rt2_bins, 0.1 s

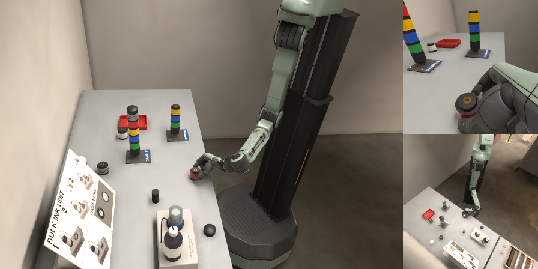R 478 -16 28, 58 -25 -78, -39 -92 0, 27, tips 19 23 148, 20 85 150, 8 53 84, -13 48 75. Base. Camera 1097 879 1106, -45 -65 -61, -85 52 8

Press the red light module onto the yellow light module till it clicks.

0 127 129 135 130 129 128 228 128 128 128 128 128 128 128 128 126 128 128 127 128 128 128
